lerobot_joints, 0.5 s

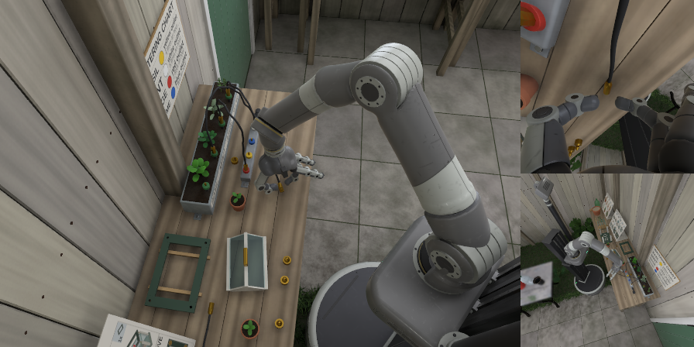R joints 9 43 12 105 -23 50 110, 546 12 37, -18 2 -98, -40 -91 5, 24, tips 0 -25 158, 30 125 157, 0 23 160, -30 125 157. Torso joints 796. Base. Camera 164 471 1150, 36 -35 -87, -73 -68 -3
{"j1.pos": 9.1, "j2.pos": 43.3, "j3.pos": 12.1, "j4.pos": 105.0, "j5.pos": -23.3, "j6.pos": 50.2, "j7.pos": 109.6, "grip.pos": 16, "thumb_x.pos": 0.0, "thumb_y.pos": -24.7, "thumb_z.pos": 157.6, "index_x.pos": 30.3, "index_y.pos": 124.8, "index_z.pos": 156.8, "middle_x.pos": 0.0, "middle_y.pos": 22.6, "middle_z.pos": 160.2, "ring_x.pos": -30.3, "ring_y.pos": 124.8, "ring_z.pos": 156.9, "t1.pos": 796.2, "forward.pos": 0.0, "left.pos": 0.0, "turn_left.pos": 0.0}

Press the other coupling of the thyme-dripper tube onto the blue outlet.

{"j1.pos": 9.0, "j2.pos": 46.0, "j3.pos": 11.0, "j4.pos": 104.3, "j5.pos": -22.1, "j6.pos": 46.4, "j7.pos": 115.5, "grip.pos": 16, "thumb_x.pos": 0.0, "thumb_y.pos": -24.6, "thumb_z.pos": 157.7, "index_x.pos": 30.3, "index_y.pos": 125.0, "index_z.pos": 156.6, "middle_x.pos": 0.0, "middle_y.pos": 22.9, "middle_z.pos": 160.5, "ring_x.pos": -30.3, "ring_y.pos": 124.2, "ring_z.pos": 156.3, "t1.pos": 796.3, "forward.pos": 0.0, "left.pos": 0.0, "turn_left.pos": 0.0}
